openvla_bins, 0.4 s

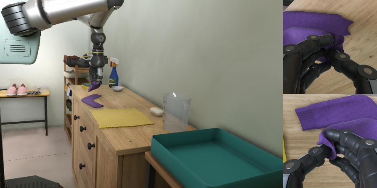R -240 -65 1244, -8 96 27, -53 -27 81, 0, tips 0 -6 143, 23 4 145, 0 12 148, -23 4 145. L -268 -107 1406, -8 98 18, 30 -15 94, 0, tips 0 4 143, 23 -4 145, 0 -13 148, -23 -3 145. Base. Camera 353, 7 -97 -22

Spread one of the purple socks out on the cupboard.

81 145 116 129 124 126 0 128 128 128 128 128 128 128 128 128 128 128 128 78 145 113 128 122 127 0 128 128 128 128 128 128 128 128 128 128 128 128 128 128 128
